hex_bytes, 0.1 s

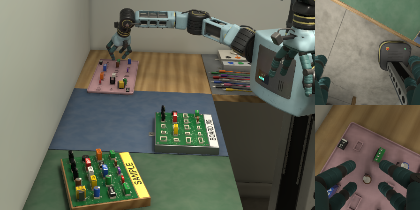R -155 689 2117, -22 88 43, 89 0 45, 32, tips 19 -24 131, 19 24 131, -19 24 131, -19 -24 131. L 354 400 1085, 0 100 0, -44 0 90, 112, tips 19 66 131, 19 -66 131, -19 -66 131, -19 66 131. Base. Camera 755, 2 40 91, 100 -5 0

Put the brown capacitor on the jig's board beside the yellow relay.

800800800800800800B67800800800800800800800800800800800800800800800800800800000800800800800800800800800800800800800800800800
